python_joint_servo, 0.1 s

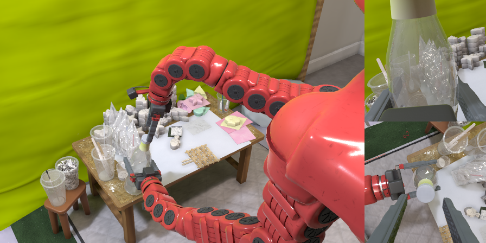R joints 1 29 -20 6 -5 -32 156, 681 136 310, 22 12 -97, 86 -49 14, 54. L joints -101 -2 27 -4 61 12 29, 748 149 140, 97 -23 -8, -24 -96 -17, 72. Torso joints 305. Camera -159 628 1099, 64 -47 -61, -58 -82 2
right.servo_j([0.019, 0.500, -0.345, 0.106, -0.080, -0.566, 2.720])
right.gripper.move(0.054)
left.servo_j([-1.770, -0.034, 0.470, -0.074, 1.063, 0.210, 0.512])
left.gripper.move(0.072)
torso.move(0.305)

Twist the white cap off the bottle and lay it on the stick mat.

right.servo_j([-0.030, 0.507, -0.307, 0.071, -0.058, -0.528, 2.712])
right.gripper.move(0.046)
left.servo_j([-1.769, -0.033, 0.471, -0.074, 1.063, 0.210, 0.507])
left.gripper.move(0.062)
